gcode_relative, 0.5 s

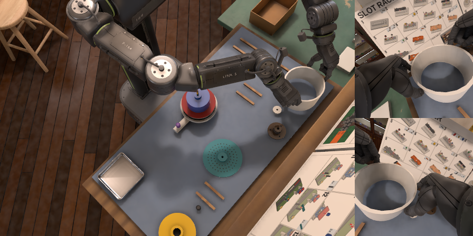R 667 85 939, 4 29 -96, 99 -14 0, 32, tips 10 9 104, 11 70 105, 6 37 62, -8 34 55, -18 32 50. L 682 210 941, -4 -29 -96, -99 12 0, 32, tips 11 -9 104, 12 -70 105, 5 -37 62, -8 -34 56, -18 -33 50. Base. Camera 775 -426 1904, -33 20 -92, 72 68 -11

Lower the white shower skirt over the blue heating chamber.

T1 G91 G1 X-52.3 Y-61.7 Z41.1 A-0.4 B-0.1 C1.7 S31.1
T1 M100 (thumb) 2.4 0.7 0.4
T1 M100 (index) 0.1 -0.8 1.0
T2 G91 G1 X-55.3 Y-60.6 Z41.3 A0.1 B0.0 C1.5 S31.1
T2 M100 (thumb) 2.4 -0.5 -0.1
T2 M100 (index) 0.5 1.1 -0.3
